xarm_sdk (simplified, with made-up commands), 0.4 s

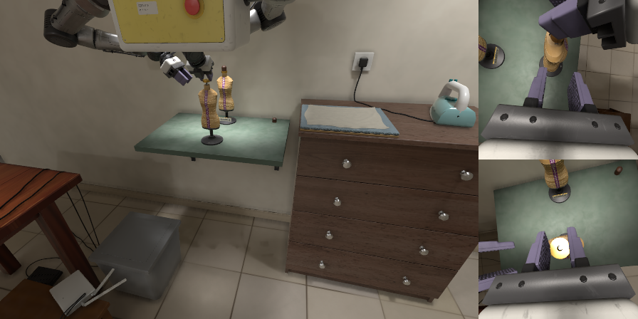R 353 103 1129, 70 0 -71, 0 -100 0, 29. L 340 195 1114, 0 -72 -70, -100 1 -1, 35. Base. Camera -642 -305 1340, 83 23 -51, 25 -97 -3
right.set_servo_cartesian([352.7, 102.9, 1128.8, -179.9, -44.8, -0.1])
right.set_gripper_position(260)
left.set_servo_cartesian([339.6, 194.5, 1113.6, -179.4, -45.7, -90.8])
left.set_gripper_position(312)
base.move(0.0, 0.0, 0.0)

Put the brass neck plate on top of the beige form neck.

right.set_servo_cartesian([352.9, 102.0, 1126.6, -179.8, -44.8, -0.1])
right.set_gripper_position(212)
left.set_servo_cartesian([339.7, 194.6, 1113.7, -179.4, -45.7, -90.8])
base.move(0.0, -0.1, 0.0)
